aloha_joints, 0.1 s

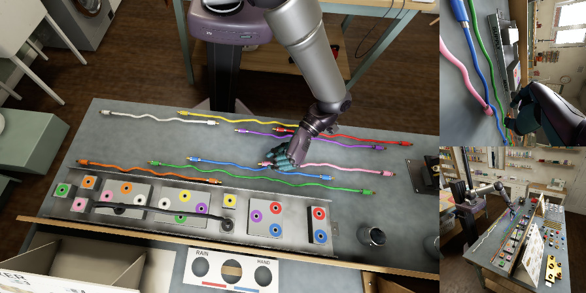R joints -19 69 38 92 77 -84 -93, 512 208 927, 7 -72 -69, 100 9 1, 12, tips 15 27 125, 15 65 125, 6 44 74, -10 40 66, -22 39 60. Torso joints 802. Base. Camera 747 74 1506, -41 -4 -91, -12 99 1
[-0.325, 1.198, 0.656, 1.614, 1.336, -1.471, -1.617, 0.13, 0.015, 0.027, 0.125, 0.015, 0.065, 0.125, 0.006, 0.044, 0.074, -0.010, 0.040, 0.066, -0.022, 0.039, 0.060, 0.802, 0.000, 0.000, 0.000]

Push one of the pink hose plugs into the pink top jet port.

[-0.370, 1.234, 0.638, 1.618, 1.314, -1.489, -1.603, 0.13, 0.014, 0.028, 0.125, 0.015, 0.066, 0.125, 0.006, 0.044, 0.075, -0.010, 0.040, 0.066, -0.021, 0.039, 0.059, 0.802, 0.000, 0.000, 0.000]
